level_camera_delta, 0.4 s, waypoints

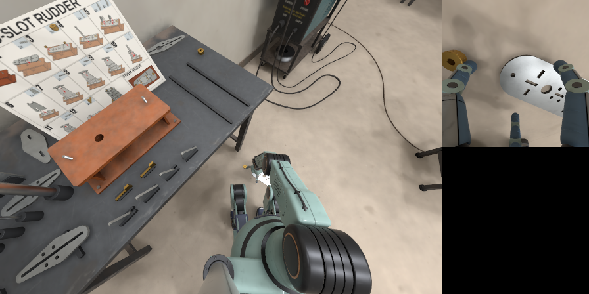R 290 1215 256, 12 99 -7, 86 -14 -50, 141, tips 0 -79 147, 68 39 147, -68 39 147. Base. Camera 1242, 0 93 37, 100 0 0

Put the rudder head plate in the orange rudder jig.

R515488492499500501501t500500500i500500500m500500500
